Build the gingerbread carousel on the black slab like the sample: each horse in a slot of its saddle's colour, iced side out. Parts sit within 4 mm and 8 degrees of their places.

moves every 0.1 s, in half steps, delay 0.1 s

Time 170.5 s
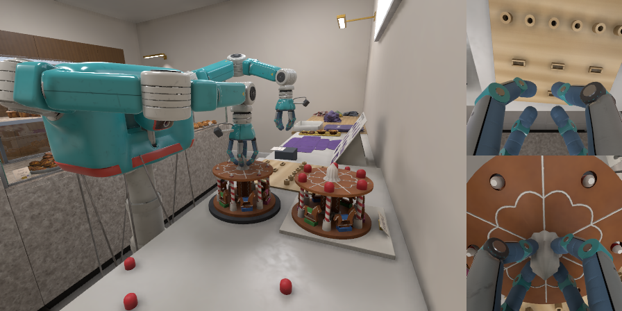C515 R504553431497600500521501598023t500483622i518500623m500518622r483500623e467498369 L556538508500600500533500406025t500519623i520500623m500480623r481500623e504466556

R498500500t500499500i501500500m500501500r499500499
Rt500498500i502500500m500502500r498500500
R498498500t500497499i503500499m500503499r497500499
Rt500496500i504500500m500504500r496500500
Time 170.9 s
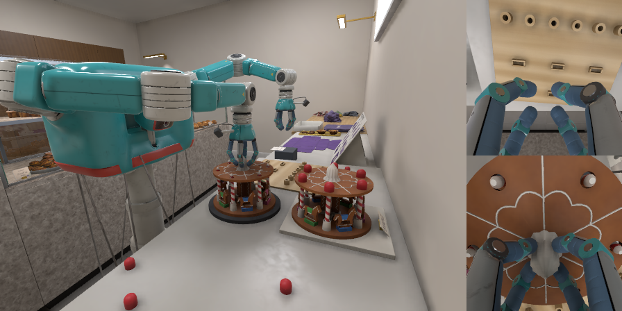C515 R504553431497600500521501598026t500481623i520500623m500520623r481500623e467498369 L556538508500600500533500406025t500519623i520500623m500480623r481500623e504466556

Rt500490500i510500500m500510500r490500500
Rr490500501
R498496500t500493500
R498482502
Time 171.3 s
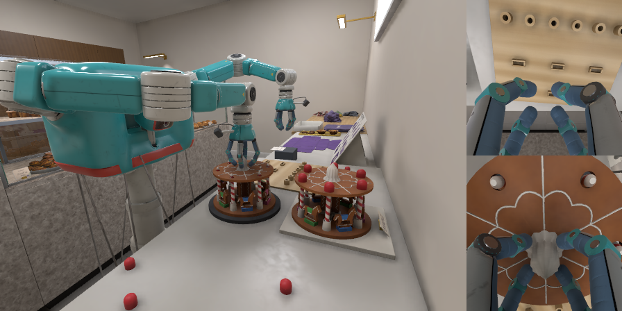C515 R504553431497600500521501598044t500472623i528500623m500528623r472500623e466498369 L556538508500600500533500406025t500519623i520500623m500480623r481500623e504466556

R498462500r498500500
R500446498
R500440490500502500500
R506450458
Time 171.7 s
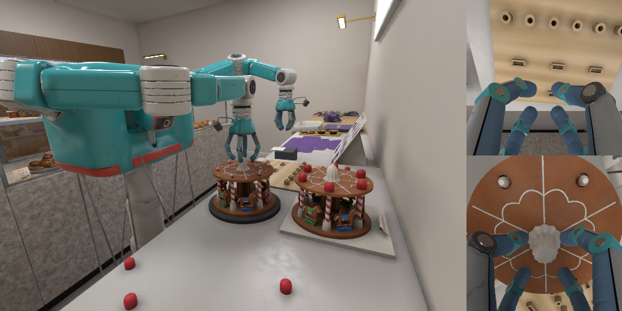C515 R504545431497600500521500598048t500470623i530500623m500530623r470500623e467493368 L556538508500600500533500406025t500519623i520500623m500480623r481500623e504466556

R511470422e487484437
R512496401e480496422
R514514397500502500500
R514524399
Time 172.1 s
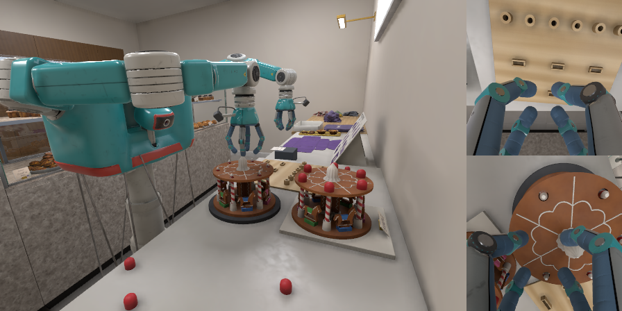C515 R506541417497600500521500598048t500470623i530500623m500530623r470500623e464491358 L556538508500600500533500406025t500519623i520500623m500480623r481500623e504466556

R514528401500502498500
R514532401500502498500
R514532399
R514532401500502500500
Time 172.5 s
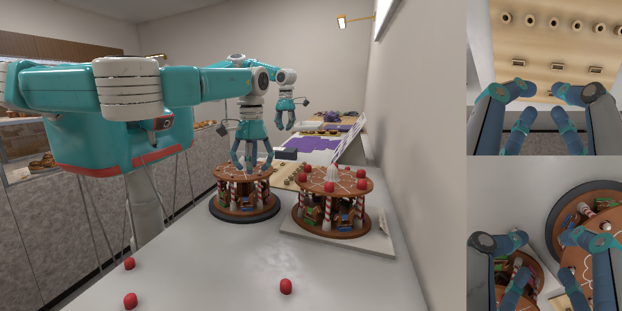C515 R510547395498600501523500597048t500470623i530500623m500530623r470500623e459495344 L556538508500600500533500406025t500519623i520500623m500480623r481500623e504466556

R512532401500504498500
R512530401
R514530401498502498500
R515532403498502500500e479508476
